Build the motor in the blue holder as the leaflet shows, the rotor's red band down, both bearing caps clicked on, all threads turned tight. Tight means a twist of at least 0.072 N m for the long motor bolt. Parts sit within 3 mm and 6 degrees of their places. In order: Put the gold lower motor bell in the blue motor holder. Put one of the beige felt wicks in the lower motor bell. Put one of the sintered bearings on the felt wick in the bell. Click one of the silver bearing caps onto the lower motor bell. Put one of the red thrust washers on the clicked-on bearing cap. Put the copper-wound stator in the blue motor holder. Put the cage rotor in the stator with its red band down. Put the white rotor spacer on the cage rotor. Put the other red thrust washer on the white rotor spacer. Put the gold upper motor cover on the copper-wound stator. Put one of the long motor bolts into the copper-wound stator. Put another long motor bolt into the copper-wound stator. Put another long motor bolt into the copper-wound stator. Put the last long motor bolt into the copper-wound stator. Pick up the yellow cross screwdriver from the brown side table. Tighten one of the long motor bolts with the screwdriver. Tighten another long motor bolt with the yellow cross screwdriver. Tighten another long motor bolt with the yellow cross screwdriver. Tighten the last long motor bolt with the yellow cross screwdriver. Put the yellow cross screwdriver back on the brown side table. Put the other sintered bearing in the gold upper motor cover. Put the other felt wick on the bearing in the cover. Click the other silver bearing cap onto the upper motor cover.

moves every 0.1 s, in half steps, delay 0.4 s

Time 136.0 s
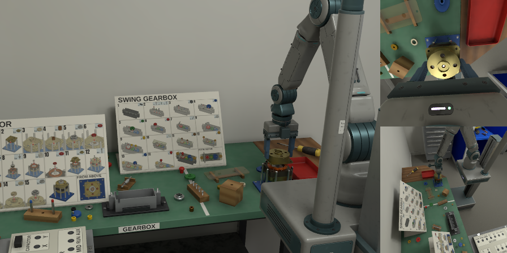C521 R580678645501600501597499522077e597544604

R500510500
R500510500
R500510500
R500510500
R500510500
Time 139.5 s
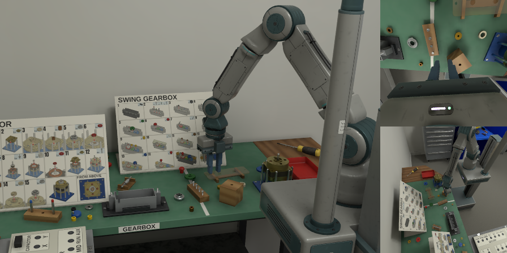C521 R519684623501600500592499540020e563554597

hold
hold
hold
hold
hold
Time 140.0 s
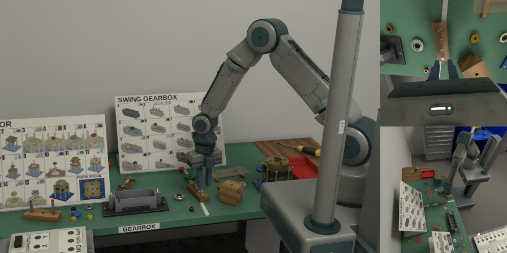C521 R513695621501600501591499542020e554562599

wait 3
R499512498
R497524499501498502500
R497528499
R500524500
R500514500
hold
hold
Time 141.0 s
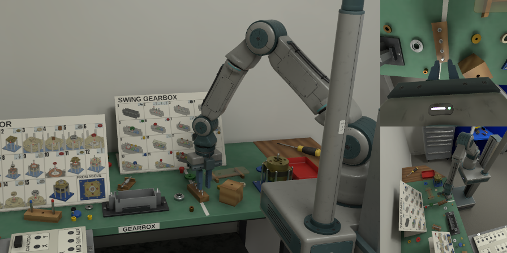C521 R513698621500600501590499543020e553564599

R500500500500500500480
hold
hold
hold
hold
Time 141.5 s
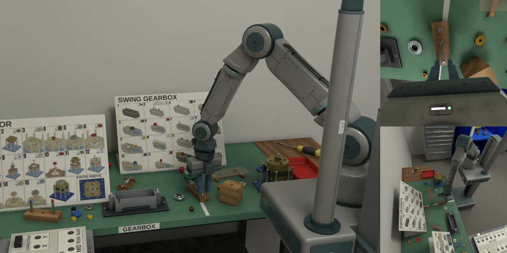C521 R513701621500600501590500543020e551566600

hold
R500484500
R500466500
R506444501500498500500
R517428504500494500500
R546422509499488498500
R578428516499482498500
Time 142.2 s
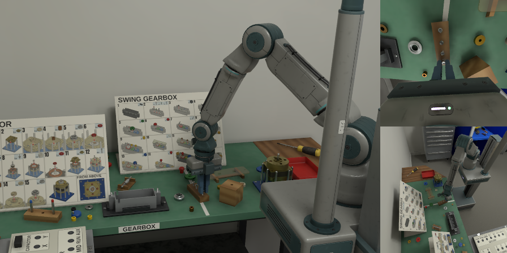C521 R513699621500600501590500543008e553564599

R601446520498478501500
R615464523498478501500
R621472524500476500500
R618472524500474500500
R618472524499474498500
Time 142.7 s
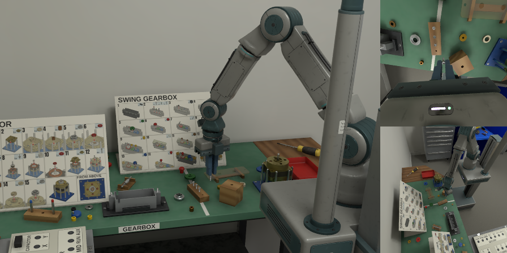C521 R522682623500600501586499550008e565552597

R618472524499474498500
R618472524500474500500
R621472524500476500500
R618476524500478500500e576482482
R608486523500482500500e564490489
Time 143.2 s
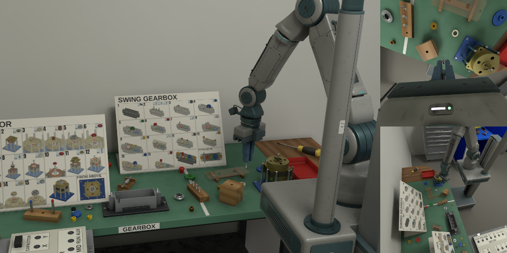C521 R553674630499600501573500569008e589541597

R578518516500486500500e537506515
R543548509501490497500e514520541
R517552504e498524546
R504538502e492518533
R500518500e493510516
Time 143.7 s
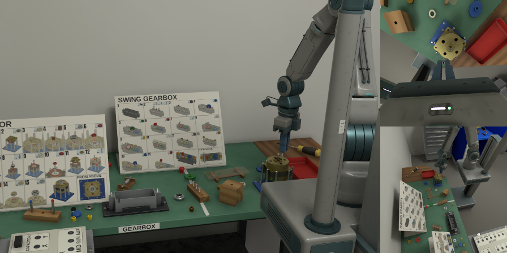C521 R587668637499600501556500583008e611537595

R500506500e498502504
hold
hold
hold
hold
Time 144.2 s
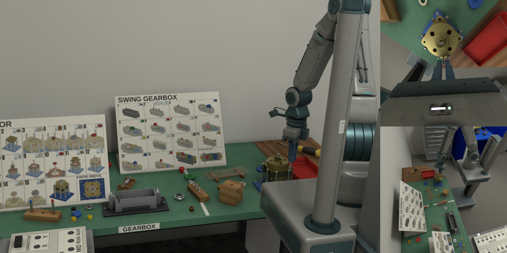C521 R590677638500600501553499585008e610541602

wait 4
R500504500
R500508500
R500510500
R500510500
R500508500
R500508500
R500510500
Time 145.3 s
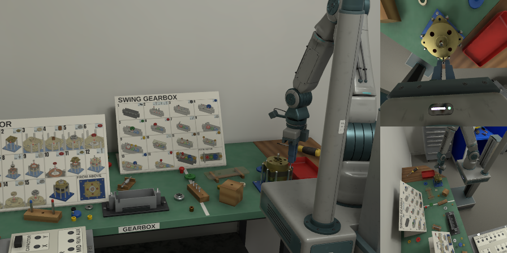C521 R590679638500600501553499585008e610542603

R499512498
R499512498
R500510500
R500510500
R500512500
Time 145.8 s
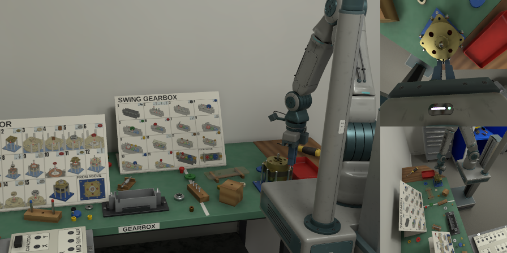C521 R590681638500600501553499585008e609543605

R502510499
hold
R500502500500500500510
R500500500500500500505
hold
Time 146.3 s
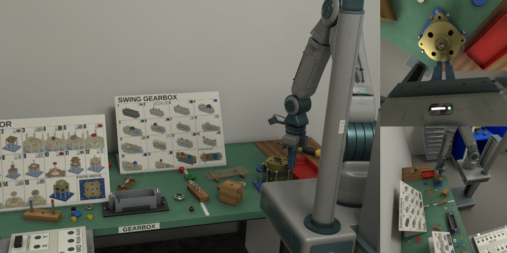C521 R590684638500600501553499585008e608544608

hold
R500500500
hold
hold
R500484500
R497468499
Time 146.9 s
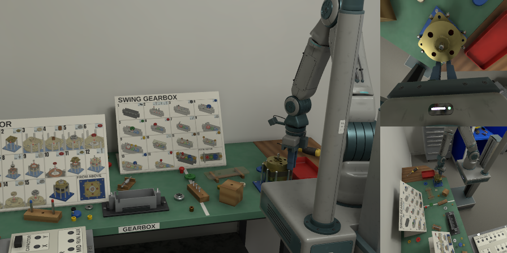C521 R590685638500600501553499585013e607545608

R487452498502504499500
R467446497500508500500
R432464493500512500500
R400490491500516500503
R380506489500520500500
R379510487500522500505
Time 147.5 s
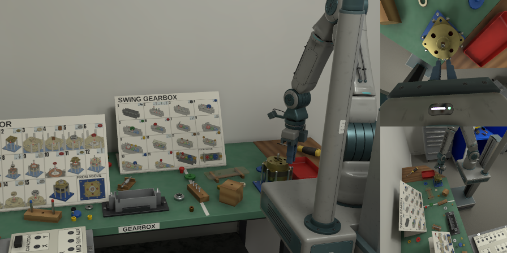C521 R587676638500600501555499583013e608540600

R381510486500524500500
R381510486500526500500
R379510487501526502500
R379510487499526503500
R379510487498526501500
